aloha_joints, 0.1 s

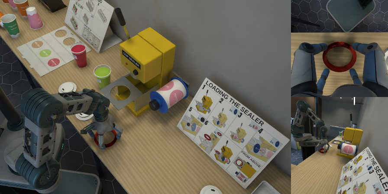R joints 33 -94 17 123 0 40 -33, 355 188 32, 0 -1 -100, -6 100 -1, 103, tips 0 -61 157, 62 0 158, 0 62 158, -62 0 158. Torso joints 588. Base. Camera 624 -417 1150, -8 61 -79, 99 14 1
[0.579, -1.644, 0.293, 2.154, 0.002, 0.701, -0.571, 0.64, 0.000, -0.061, 0.157, 0.062, 0.000, 0.158, 0.000, 0.062, 0.158, -0.062, 0.000, 0.158, 0.588, 0.000, 0.000, 0.000]

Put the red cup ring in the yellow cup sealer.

[0.580, -1.645, 0.299, 2.157, 0.003, 0.690, -0.571, 0.52, 0.000, -0.051, 0.157, 0.051, 0.000, 0.158, 0.000, 0.050, 0.158, -0.051, 0.000, 0.158, 0.588, 0.000, 0.000, 0.000]
